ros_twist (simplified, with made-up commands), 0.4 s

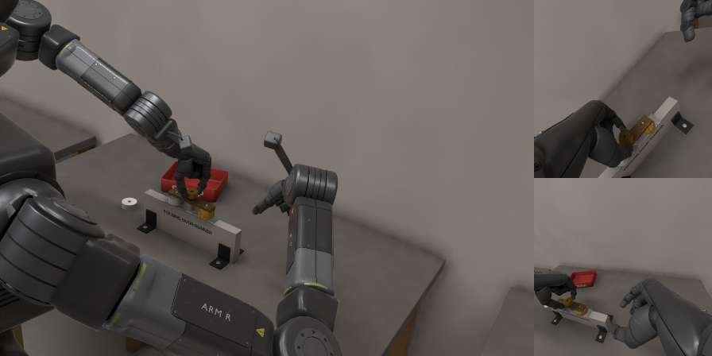R 522 -81 190, -14 65 -74, 98 21 0, 20, tips 15 23 124, 15 70 126, 6 44 74, -10 40 66, -21 39 60. L 506 121 129, -1 0 -100, -100 4 1, 11, tips 14 -29 124, 15 -65 125, 7 -44 64, -10 -43 57, -22 -41 52. Base. Camera -230 -751 787, 66 59 -47, 70 -70 10

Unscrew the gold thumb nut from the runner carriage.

right_twist: {linear: {x: 0.000, y: -0.001, z: 0.000}, angular: {x: 0.00, y: 0.00, z: 0.00}}
right_gripper: {position: 0.020}
right_thumb: {thumb_x: 0.000, thumb_y: 0.000, thumb_z: 0.000}
right_index: {index_x: 0.000, index_y: 0.000, index_z: 0.000}
right_middle: {middle_x: 0.000, middle_y: 0.000, middle_z: 0.000}
right_ring: {ring_x: 0.000, ring_y: 0.000, ring_z: 0.000}
right_little: {little_x: 0.000, little_y: 0.000, little_z: 0.000}
left_twist: {linear: {x: 0.002, y: -0.002, z: 0.001}, angular: {x: -0.01, y: 0.00, z: 2.08}}
left_gripper: {position: 0.000}
left_thumb: {thumb_x: 0.002, thumb_y: -0.007, thumb_z: -0.003}
left_index: {index_x: 0.002, index_y: 0.007, index_z: -0.001}
left_middle: {middle_x: 0.000, middle_y: -0.003, middle_z: -0.002}
left_ring: {ring_x: 0.000, ring_y: 0.000, ring_z: 0.000}
left_little: {little_x: 0.000, little_y: 0.000, little_z: 0.000}
cmd_vel: {linear: {x: 0.000, y: 0.000}, angular: {z: 0.000}}
